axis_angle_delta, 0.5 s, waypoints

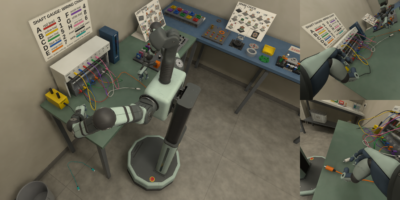R 307 -265 928, -45 23 -86, 52 85 -5, 14, tips 14 21 90, 14 58 91, 5 36 62, -8 33 55. L 393 301 1102, 5 -41 -91, -67 66 -34, 14, tips 14 -21 90, 14 -58 91, 6 -37 62, -8 -34 55. Base. Camera -178 748 2106, 23 -57 -79, -88 -47 8

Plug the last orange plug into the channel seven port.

right position: -2.9 -0.1 -3.1; rotation: 0.23 -0.09 0.97 8.0; gripper: 1.4; thumb: 0.0 0.0 0.0; index: 0.0 0.0 0.0; middle: 0.0 0.0 0.0; ring: 0.0 0.0 -0.1
left position: 0.0 0.0 0.0; gripper: 1.3; thumb: 0.0 0.0 0.0; index: 0.0 -0.1 0.0; middle: 0.0 0.1 0.0; ring: 0.0 0.0 0.0
base: 0.0 0.0 0.0
